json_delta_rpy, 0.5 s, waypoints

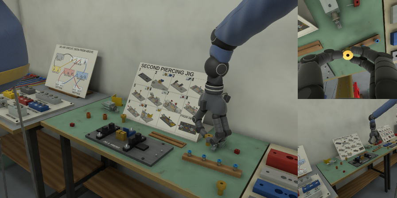R 501 -605 91, 0 0 -100, -69 -72 0, 16, tips 0 -22 158, 15 17 160, -15 17 160. Base. Camera -317 -604 521, 91 25 -34, 27 -96 2

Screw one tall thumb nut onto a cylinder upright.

{"arm": {"position": {"x": -15.9, "y": 117.2, "z": 0.7}, "rotation": {"roll": 0.2, "pitch": -0.2, "yaw": 36.1}, "grip": 0.01, "thumb": {"thumb_x": 0.0, "thumb_y": 6.2, "thumb_z": -2.5}, "index": {"index_x": 0.0, "index_y": -6.0, "index_z": -2.7}, "middle": {"middle_x": 0.0, "middle_y": -5.7, "middle_z": -2.9}}, "base": {"forward": -0.1, "left": 0.0, "turn_left": 0.0}}
